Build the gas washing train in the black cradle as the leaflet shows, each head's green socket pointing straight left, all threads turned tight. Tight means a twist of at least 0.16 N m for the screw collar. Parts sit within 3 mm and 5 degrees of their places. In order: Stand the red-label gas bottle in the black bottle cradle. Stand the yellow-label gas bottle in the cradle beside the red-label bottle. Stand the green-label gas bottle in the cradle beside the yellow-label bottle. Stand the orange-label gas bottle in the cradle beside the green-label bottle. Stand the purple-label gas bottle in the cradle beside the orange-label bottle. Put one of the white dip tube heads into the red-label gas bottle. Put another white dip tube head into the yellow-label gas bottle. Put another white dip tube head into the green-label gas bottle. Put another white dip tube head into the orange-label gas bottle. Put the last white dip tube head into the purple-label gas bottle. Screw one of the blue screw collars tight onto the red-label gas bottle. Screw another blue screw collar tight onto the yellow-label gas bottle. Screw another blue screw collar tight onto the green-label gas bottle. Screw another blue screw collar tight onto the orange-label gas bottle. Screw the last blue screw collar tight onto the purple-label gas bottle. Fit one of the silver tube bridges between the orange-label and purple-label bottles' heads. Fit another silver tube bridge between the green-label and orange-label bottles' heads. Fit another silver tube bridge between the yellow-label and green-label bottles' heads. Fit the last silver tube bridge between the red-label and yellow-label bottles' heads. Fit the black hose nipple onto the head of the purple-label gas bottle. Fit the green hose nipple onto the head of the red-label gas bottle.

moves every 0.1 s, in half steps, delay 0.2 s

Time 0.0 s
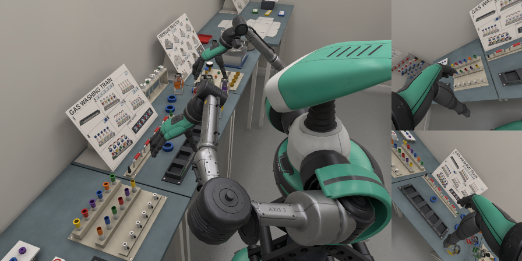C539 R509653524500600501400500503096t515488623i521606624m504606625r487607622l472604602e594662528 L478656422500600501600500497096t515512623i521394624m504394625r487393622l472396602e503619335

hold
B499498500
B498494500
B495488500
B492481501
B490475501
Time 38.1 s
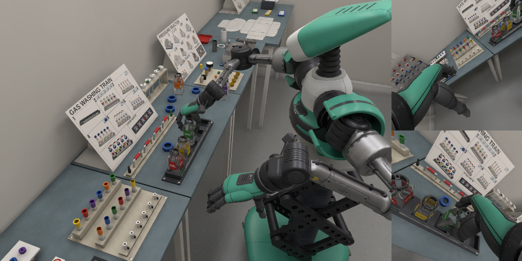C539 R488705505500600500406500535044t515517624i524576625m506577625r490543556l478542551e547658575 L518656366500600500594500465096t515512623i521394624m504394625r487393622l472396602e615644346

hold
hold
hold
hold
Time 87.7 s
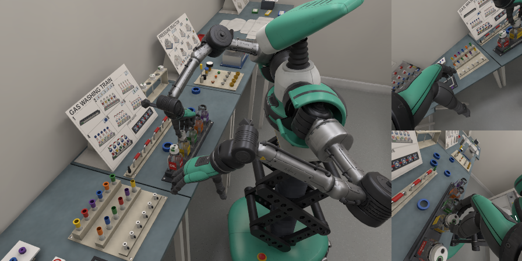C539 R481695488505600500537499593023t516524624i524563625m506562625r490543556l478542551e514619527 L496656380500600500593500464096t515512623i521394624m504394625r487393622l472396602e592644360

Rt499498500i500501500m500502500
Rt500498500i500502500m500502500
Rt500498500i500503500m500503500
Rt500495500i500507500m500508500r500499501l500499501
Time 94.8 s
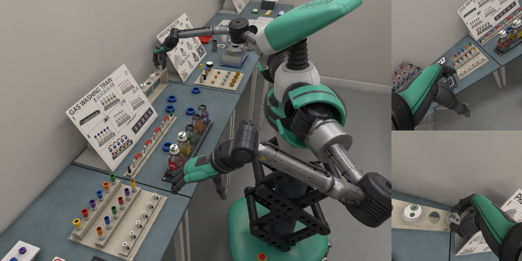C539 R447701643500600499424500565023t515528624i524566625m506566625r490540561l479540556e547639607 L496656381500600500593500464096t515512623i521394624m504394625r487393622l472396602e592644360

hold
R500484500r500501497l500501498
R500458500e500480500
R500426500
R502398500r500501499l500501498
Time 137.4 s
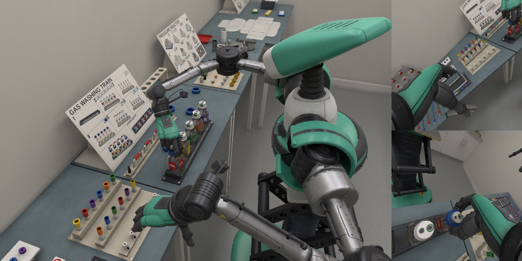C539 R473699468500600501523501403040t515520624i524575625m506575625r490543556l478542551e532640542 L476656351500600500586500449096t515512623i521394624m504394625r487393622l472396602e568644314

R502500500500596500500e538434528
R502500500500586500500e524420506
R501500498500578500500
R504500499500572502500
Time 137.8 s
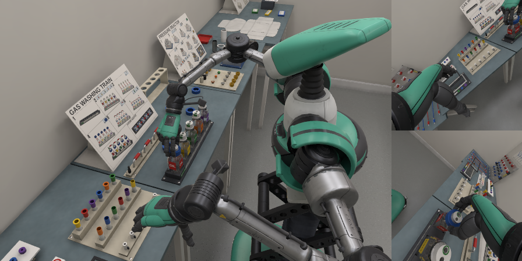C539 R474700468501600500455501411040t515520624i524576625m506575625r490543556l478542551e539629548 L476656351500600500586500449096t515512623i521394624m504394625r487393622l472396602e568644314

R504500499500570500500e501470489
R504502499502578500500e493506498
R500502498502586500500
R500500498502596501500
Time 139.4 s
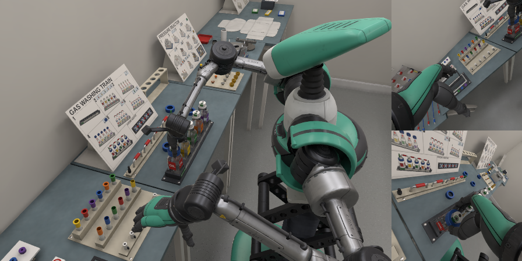C539 R473700468500600500506500600040t515520624i524575625m506575625r490543556l478542551e518629507 L476656351500600500586500449096t515512623i521394624m504394625r487393622l472396602e568644314

R498500500500546500500t499500500i500501500m501500500
Rt499499500i500501500m501501500
Rt500499500i500502500m500502500
Rt500499500i500502500m500502500
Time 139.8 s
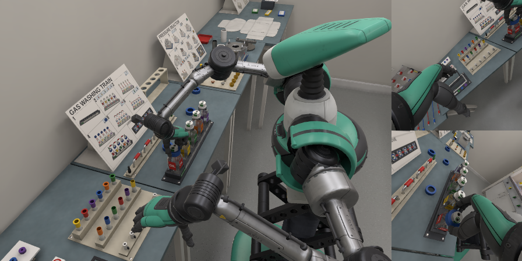C539 R473700468501600500553500585043t515518624i525576626m506576625r490543556l478542551e517629501 L476656351500600500586500449096t515512623i521394624m504394625r487393622l472396602e568644314

Rt500498500i500503500m500503500
Rt500493500i500506500m500506500r500499502l500500502
Rt500494500i499503500r500498506l500499503
Rt500497500m500502500r500499504l500499503
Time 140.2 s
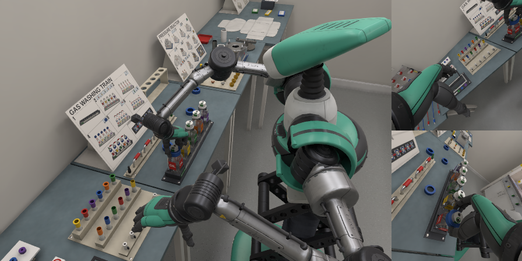C539 R473700468501600500552500585048t515516624i525579626m506579625r490543556l478542551e517629501 L476656351500600500586500449096t515512623i521394624m504394625r487393622l472396602e568644314

Rr500499503l501498505
Rr500498504
Rl501499504
hold
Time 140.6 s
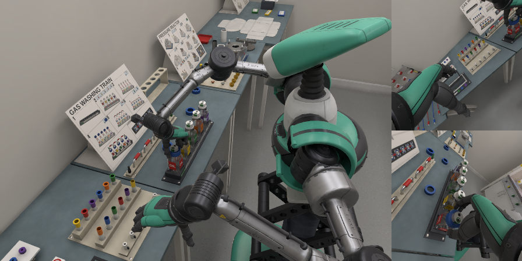C539 R473700468501600500552500585055t515511624i524582626m506582625r490541561l478540556e517629501 L476656351500600500586500449096t515512623i521394624m504394625r487393622l472396602e568644314

Rr500500502
Rl500500501
R500500500500490500500r500501501
R500500500500450500500r500501501
R502498500500410502500e513458528
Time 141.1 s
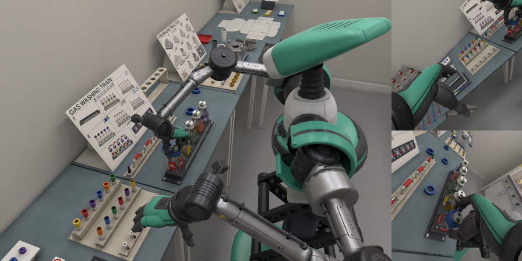C539 R473700468501600500552500585055t515511624i524582626m506582625r490539565l479539559e517629501 L476656351500600500586500449096t515512623i521394624m504394625r487393622l472396602e568644314

R504498499500386502500
R504498499500382500500
R502498501500384500500
R502500501500384500500e528482582
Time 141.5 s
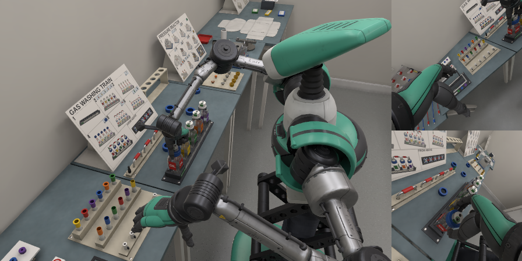C539 R473700468500600500493500600055t515511624i524582626m506582625r490540566l479539560e520621509 L476656351500600500586500449096t515512623i521394624m504394625r487393622l472396602e567644314

R502500501500384500500
R502500500500384500500e540490589
R500498500500384500500
R502498501498384500500e555498591
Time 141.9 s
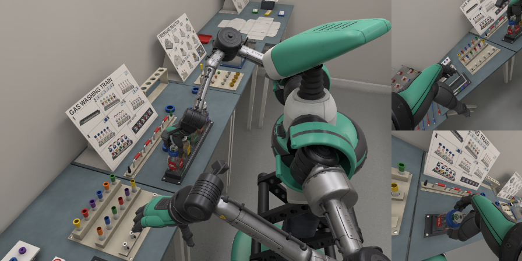C539 R474700468501600500423501564055t515511624i524582626m506582625r490540566l479539560e527617525 L476656351500600500586500449096t515512623i521394624m504394625r487393622l472396602e567644314

R503500503498384500500
R500500502498386500500e552504568
R497500503500402500500
R497498503498420500500
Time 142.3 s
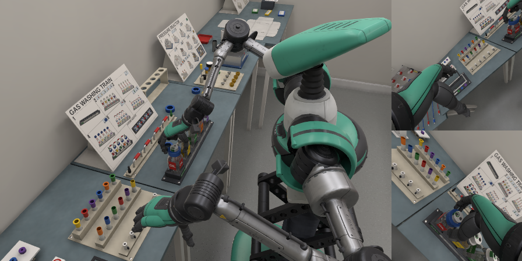C539 R475700468501600500401501488055t515511624i524582626m506582625r490540566l479539560e537618541 L476656351500600500586500449096t515512623i521394624m504394625r487393622l472396602e568644314

R498498500498428499500
R497500503498430500500e506542525
R496500501500430500500e501576531
R499502502500432500500e496596526
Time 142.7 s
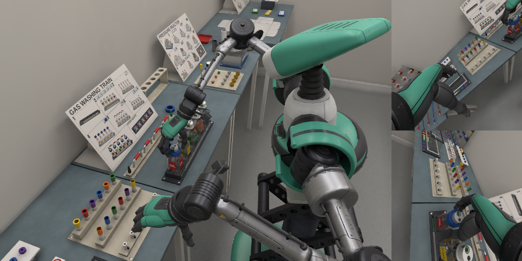C539 R475700468501600500423501436055t515511624i524582626m506582625r490540566l479539560e540621546 L476656351500600500586500449096t515512623i521394624m504394625r487393622l472396602e568644314

R500502502500424498500e488604511
R497498503498410500500
R499500502498396500500
R498500500498388500500
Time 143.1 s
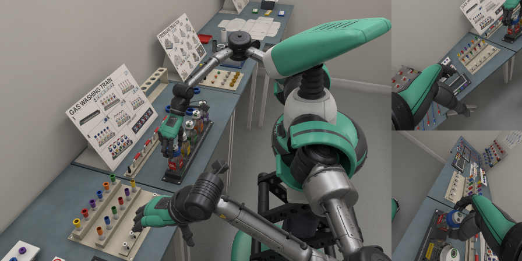C539 R474700468501600500463501407055t515511624i524582626m506582625r490540566l479539560e538640549 L476656351500600500586500449096t515512623i521394624m504394625r487393622l472396602e568644314

R500500498498382500500
R500500498498380500500e435514405
R500500498500382502500e437494394
R498500499502382501500
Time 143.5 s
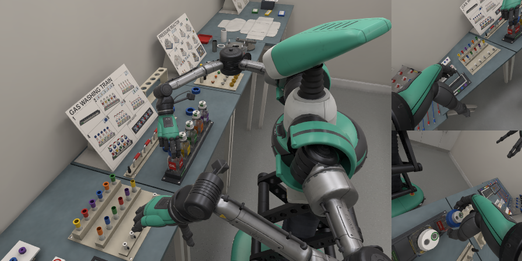C539 R474700468501600499539499408055t515511624i524582626m506582625r490540566l479539560e526647534 L476656351500600500586500449096t515512623i521394624m504394625r487393622l472396602e568644314

R498498499502396501500e458486397
R500500500502436501500
R499498502502474501500
hold
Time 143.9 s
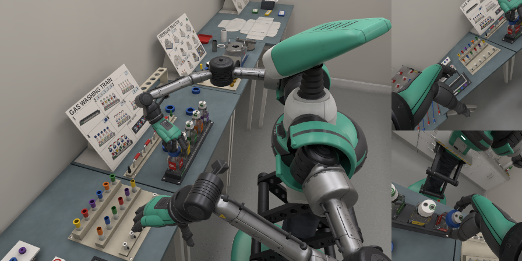C539 R473700468501600498591498458055t515511624i524582626m506582625r490540566l479539560e518645516 L476657351500600500586500449096t515512623i521394624m504394625r487393622l472396602e567644314

Rt500504500i500496500m500496500
Rt500505500i500495500m500495500
Rt500505500i500495500
Rt500504500i500495500m500495500
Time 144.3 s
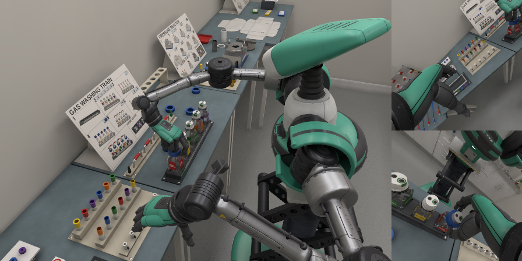C539 R473700468501600499593499463052t515513624i524580626m506580625r490540566l479539560e518645515 L476656351500600500586500449096t515512623i521394624m504394625r487393622l472396602e568644314

Rt500504500i500495500m500495500
Rt500501500i500499500m500499500
Rt501514498i499494499m500495499r500500498l500500499
R500500500t502526494i499489497m500490497r500500497l500500497
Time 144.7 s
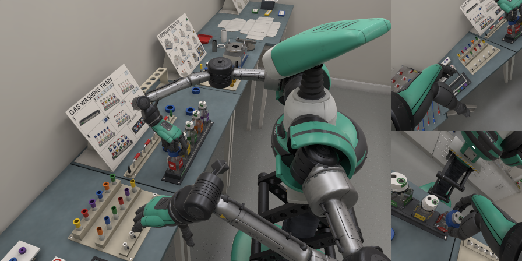C539 R473700468501600499593499463045t515516625i524576626m506576625r490540566l479539559e518645515 L476656351500600500586500449096t515512623i521394624m504394625r487393622l472396602e567644314

Rt503532491i499484496m499486495l501500497
Rt503530492r500500497
Rt503531491i498482496m499483495r500500497l501501498
Rl501500498
Rm500484496r500500497l500500498
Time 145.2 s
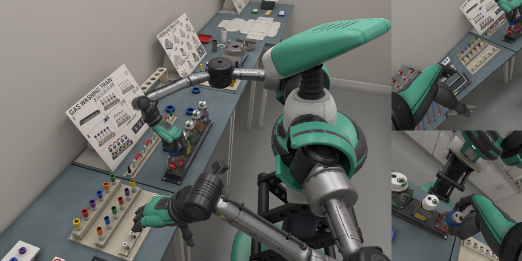C539 R473700468501600500593499463041t515519624i524575625m506576625r490540562l479539556e518645516 L476656351500600500586500449096t515512623i521394624m504394625r487393622l472396602e567644314

R500498500500502500500l500500498
R500500500500530500500r500500497l500500498
R500500502500570500500
R501500504500600500500r500501498l500501498e538502594
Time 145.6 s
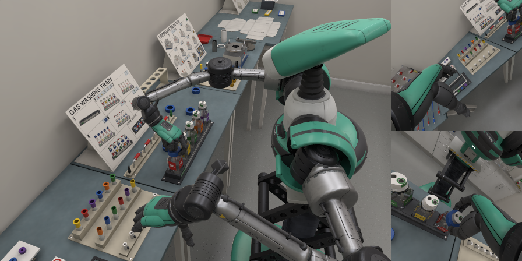C539 R473700468501600500592499462041t515519624i524574625m506575625r490540559l479540554e519645517 L476656351500600500586500449096t515512623i521394624m504394625r487393622l472396602e567644314

R503500503500608500500
R502500501500610500500e555490598
R502500500500610500500i498483497r499501499l500501499
R500500500500610500500
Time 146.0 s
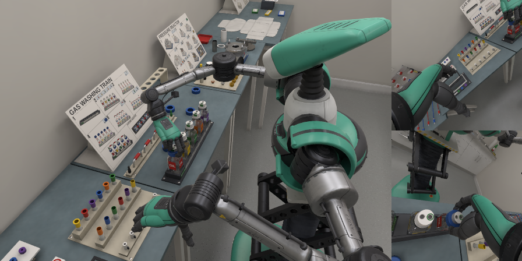C539 R474700468501600500550500413041t515519624i524574625m506575625r491541557l479541552e527645536 L476656351500600500586500449096t515512623i521394624m504394625r487393622l472396602e568644314

R500500502500608500500e554464561
R502500501500600500500t503531491i498483496m500484495r500502499
R502500500500590502500e533436525
R502500500500584502500
